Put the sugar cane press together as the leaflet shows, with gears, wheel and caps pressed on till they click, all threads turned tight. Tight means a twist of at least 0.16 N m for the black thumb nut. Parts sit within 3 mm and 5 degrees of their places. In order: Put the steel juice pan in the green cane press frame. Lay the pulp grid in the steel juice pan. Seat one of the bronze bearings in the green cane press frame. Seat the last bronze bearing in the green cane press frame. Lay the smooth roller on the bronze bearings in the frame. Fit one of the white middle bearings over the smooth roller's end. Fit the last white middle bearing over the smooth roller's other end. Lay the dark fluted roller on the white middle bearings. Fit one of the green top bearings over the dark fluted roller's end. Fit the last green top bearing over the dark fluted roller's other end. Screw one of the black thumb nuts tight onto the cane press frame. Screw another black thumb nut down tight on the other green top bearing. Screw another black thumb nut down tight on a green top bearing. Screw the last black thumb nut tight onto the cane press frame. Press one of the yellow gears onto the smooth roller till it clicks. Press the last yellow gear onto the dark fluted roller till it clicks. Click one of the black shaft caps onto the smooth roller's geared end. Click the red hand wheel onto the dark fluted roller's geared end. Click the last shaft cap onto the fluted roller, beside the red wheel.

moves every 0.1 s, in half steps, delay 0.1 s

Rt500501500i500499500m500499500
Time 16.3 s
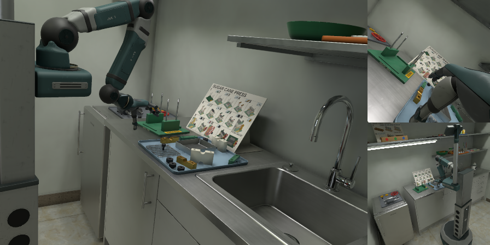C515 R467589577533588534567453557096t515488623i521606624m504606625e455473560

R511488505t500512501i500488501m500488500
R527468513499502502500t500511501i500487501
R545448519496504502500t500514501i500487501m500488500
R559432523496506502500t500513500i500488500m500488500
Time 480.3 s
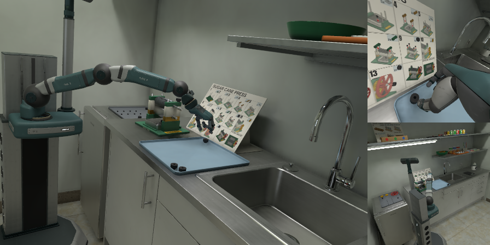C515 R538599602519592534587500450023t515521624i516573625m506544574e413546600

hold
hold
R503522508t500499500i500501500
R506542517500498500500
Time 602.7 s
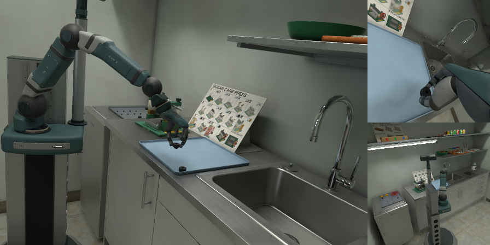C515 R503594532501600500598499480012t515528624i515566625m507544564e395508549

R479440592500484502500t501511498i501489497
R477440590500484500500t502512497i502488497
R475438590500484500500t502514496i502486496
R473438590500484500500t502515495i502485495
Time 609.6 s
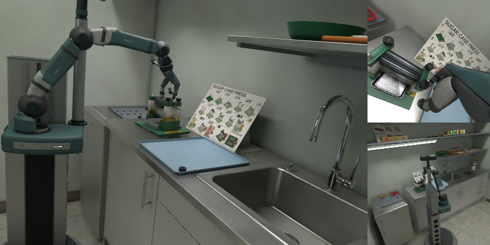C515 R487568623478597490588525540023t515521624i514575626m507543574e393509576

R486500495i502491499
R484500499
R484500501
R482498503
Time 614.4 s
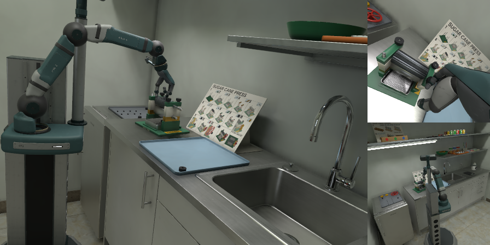C515 R480568624478597490588524542018t515521624i517564624m507543574e388506575

R501504516i499511501
R505504514500498500500i498513501
R507504513i498514501
R509506511500498500500i498515502
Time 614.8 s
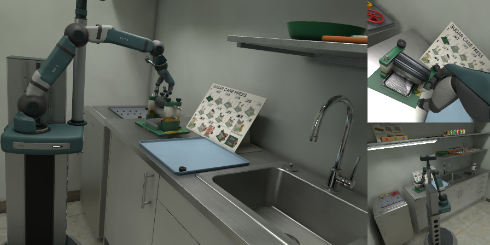C515 R480568626478597489587525543019t515521624i517566624m507543574e389507576

R513506509i498516502
R515506507i497516501
R516504503i497514500
R514502499
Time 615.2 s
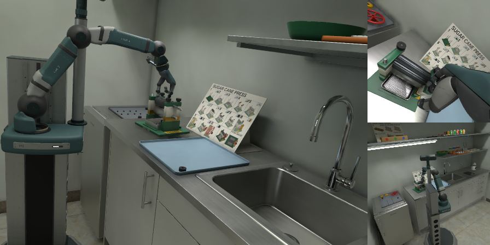C515 R482569629478597489586525544024t515521624i516577626m507543574e391508578

R514500497500502500500i498504500
R512500497i499499500
R512500497500502500500i500493500
R510500497i501491500
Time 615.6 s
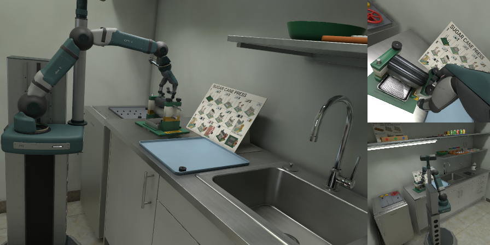C515 R485569628478597489587525543027t515521624i513583626m507543574e393510578

R510500495500502500500i502492500
R507500491i501494500
R507500489500502500500i501495499
R505500486500502500500i500495499
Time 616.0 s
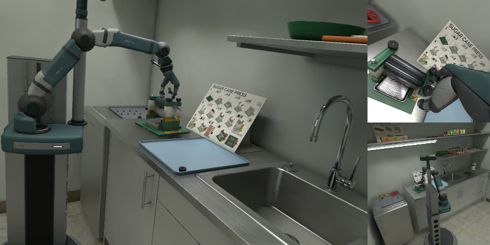C515 R486569628478597489587525542024t515521624i515576626m507543574e395510579

R503500484500504500500i500495499
R501498482i500494499
R497498484
R495498486500502500500
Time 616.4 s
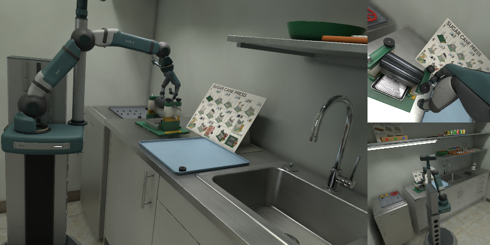C515 R487569625477597490588525541023t515521624i515575625m507543574e395510578

R491500487i500493499
R489500489i500492499
R487500489
R485500493
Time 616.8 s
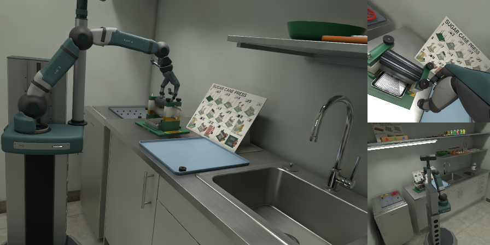C515 R486569623478597490588525540023t515521624i514575625m507543574e393509576

R486498497i502492500
R484500499
R482500501
R482500505i503492499
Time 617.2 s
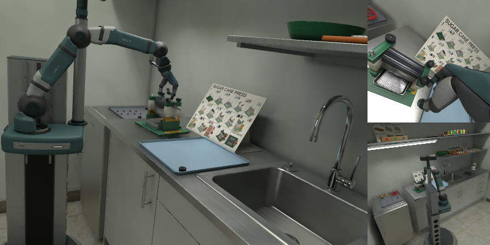C515 R484569621477597490589525539023t515521624i514574626m507543574e391508575

R481500508500496500500i503491499
R481500512
R481500518i503492499
R484500521498494500500
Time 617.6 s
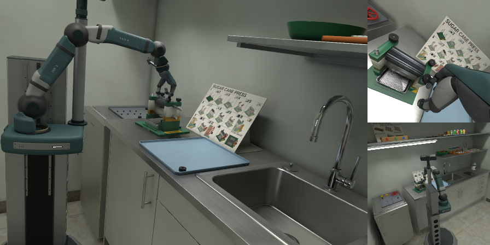C515 R482569621478597490588524540019t515521624i515566625m507543574e389506574

Ri501503500
Ri501506501
Ri500508502
Ri500510502
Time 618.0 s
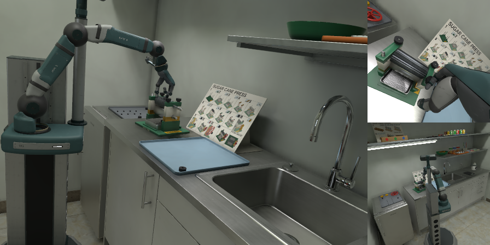C515 R480569623478597489587525542017t515521624i517563624m507543574e388506575

R498504504i499512502
Ri499513502
R500504506i498514501
R501506510i498515501
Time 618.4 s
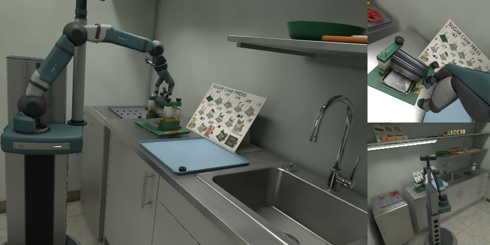C515 R480568623478597489587524542018t515521624i517565625m507543574e388506575

R501506514500498502500i498516501
R501506516i498518502
R505506516i498519501
R507506513500498500500i498519501
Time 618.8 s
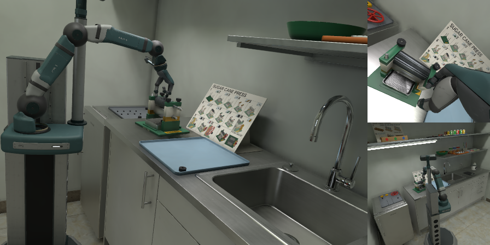C515 R479568625478597489587525543019t515521624i516567625m507543574e388506576

R511508513i498519501
R513508511i498519501
R515508507i497519500
R514506503
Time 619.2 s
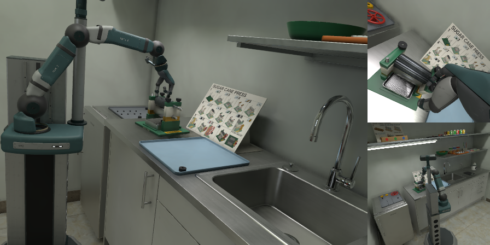C515 R480569628478597489586524544025t515521624i516579626m507543574e390507577

R512500501i497506499
R512500501i498499500
R512500501i501490501
R510500501i502487500
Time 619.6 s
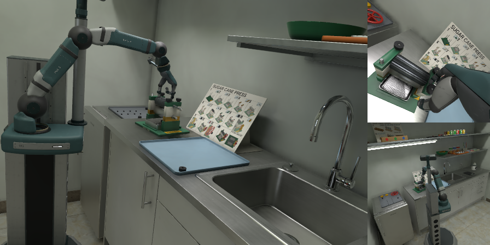C515 R483569629478597489587525543029t515521624i513586625m507543574e392509578

R510500499i502489500
R510500497i501492499
R509500493500502500500i501493500
R507500489
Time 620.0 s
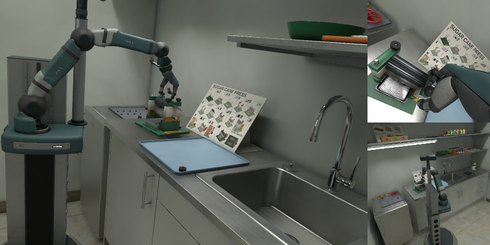C515 R486569629478597489587525543023t515521624i515575625m507543574e394510579

R507498487500502500500i500495500
R507498483500504500500
R505500482i499495499
R501500482
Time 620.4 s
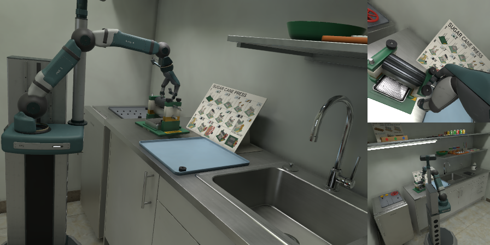C515 R487569627478597489587525542023t515521624i516575626m507543574e395511578

R499500482500502500500i499494499
R496500480i499492499
R493500483500502500500
R489500489500502500500i501492498
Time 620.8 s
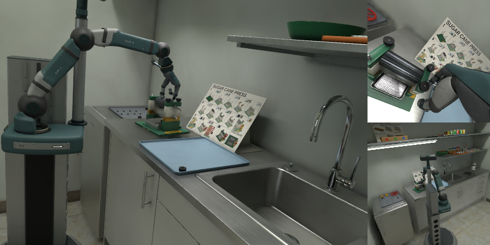C515 R487569624478597490588524541023t515521624i514575626m507543574e394510577

R487500491i501491498
R485500489
R483500491i502487499
R483500493
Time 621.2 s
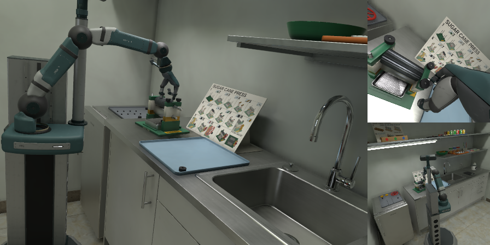C515 R486569622478597490588524540025t515521624i513578625m507543574e392508576

R482500499i503487498
R482500503i503488498
R478500506498498502500i503487498
R498498502500500500500i503486498 B500500500
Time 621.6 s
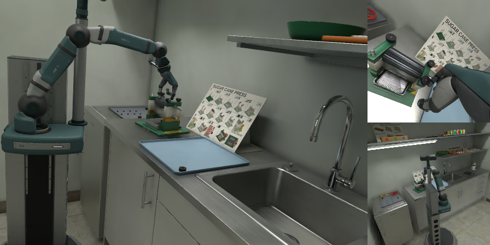C515 R484569621478597490589524540024t515521624i514576625m507543574e390507575

Ri504484498
hold
hold
Ri502493499
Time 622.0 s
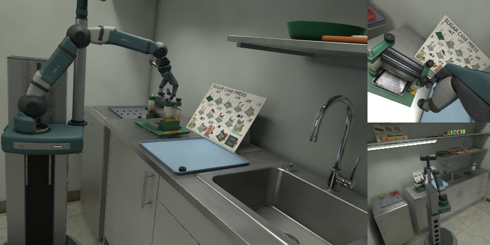C515 R485569621478597491589524539020t515521624i516568625m507543574e391507575

Ri502494499
R494492504498498502500t500497500i501497500
R495474506i501499500
R495468510502496496500t500498500i501499500
R499478516505496488500i501500500
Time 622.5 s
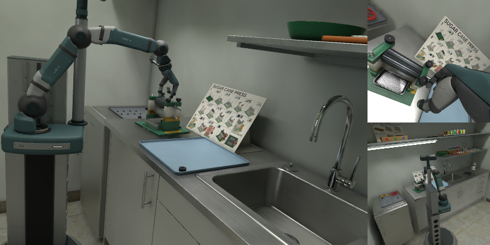C515 R485566621477597490588525539022t515519624i516568625m507543574e392508575

R506494520507496483500i499505500
R510502519507496483500i499506500
R507504517509498483500i499505500
R505502518509498483500
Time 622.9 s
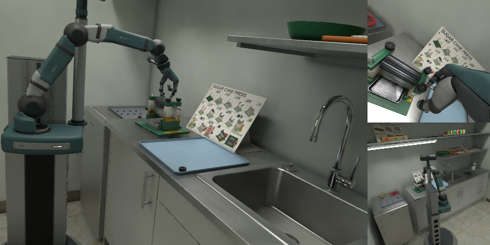C515 R487565625489599494589513543024t515519624i516573625m507543574e388506575

R505502516507498485500
R505502512505498488500
R503500508503498492500
hold
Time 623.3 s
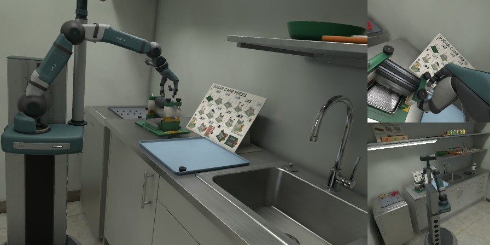C515 R488566628498600499590502545025t515519624i516574625m507543574e386505574

hold
hold
hold
R502512498502502500500
R504524498
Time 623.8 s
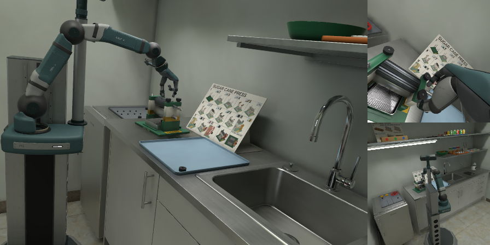C515 R488566628499600499589501545025t515519624i516574625m507543574e385504574

R504526498502502498500
R504520498502502498500
hold
R500504498
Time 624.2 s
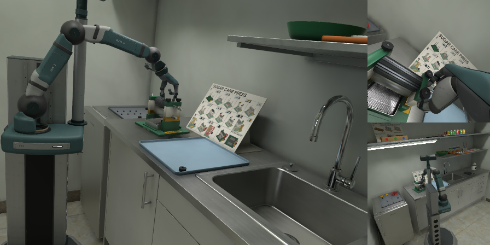C515 R489571628500600500590500543025t515519624i516574625m507543574e386505574

hold
hold
hold
Rt500506500i499496500
hold
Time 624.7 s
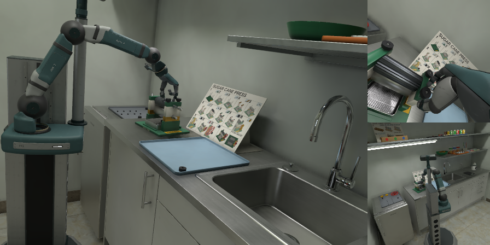C515 R489571628500600500590500543025t515519624i516574625m507543574e386505574

Ri500496500
Rt500504500i500496500
Rt500504500i500496500
Rt500504500i500496500
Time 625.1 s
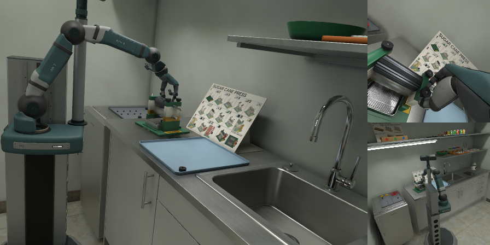C515 R489571628500600500590500543016t515525624i515569625m507543574e386505574

Rt500499500i500496500
Ri500496500
Ri500496500
Ri500496500
Rt500504499i500498499
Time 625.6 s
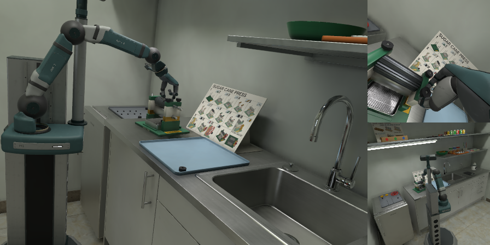C515 R489571628500600500590500543014t515525624i515564626m507543574e386505574

Rt501510498i502492498m500500498
Rt501512497i502490497m500500497
Rm500500497
Rt501511498i501490497m500500497
Ri501489497m500500497
Rm500500497
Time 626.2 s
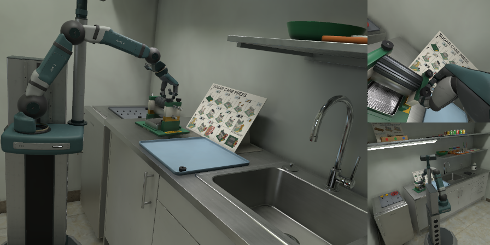C515 R489571628500600500590500543011t515527624i516564625m507543570e386505574

Rt501511497m500500497
Rt501512497m500500497
Ri502488496m500500497
Rm500500497
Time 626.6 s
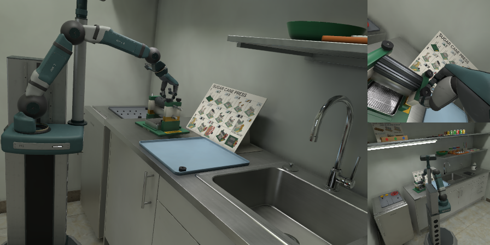C515 R489571628500600500590500543011t515527624i515563625m507544567e386505574

Rm500500497
Rt502513496m500501498
Ri502487496
hold
Rt502514497m500501499
hold
Ri502486496
Rt502515496
